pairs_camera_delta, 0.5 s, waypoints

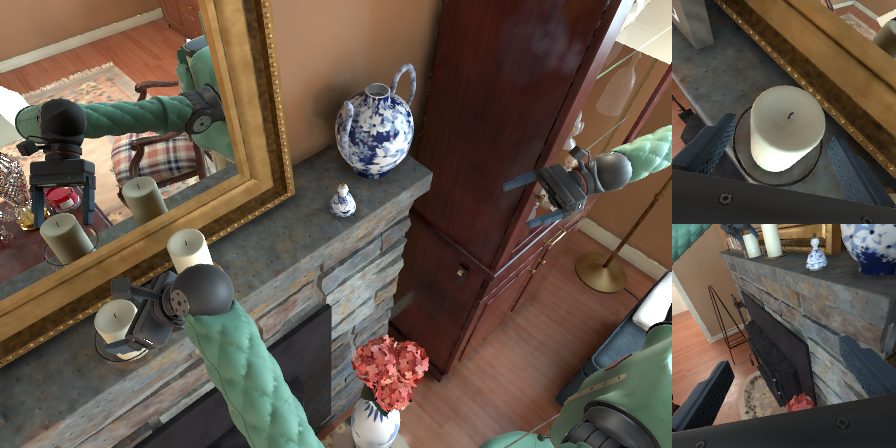R 414 -45 1081, -94 34 3, -26 -76 60, 102. L -352 164 815, -76 30 57, 17 -76 63, 90. Camera 2219, 1 -64 -77

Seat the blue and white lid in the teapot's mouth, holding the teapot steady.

R: position x=-98 y=-9 z=-16 rotation rx=-2.1 ry=+14.3 rz=+7.1 grip=-18 | L: position x=+76 y=-27 z=-25 rotation rx=+3.0 ry=+7.0 rz=+10.4 grip=-8
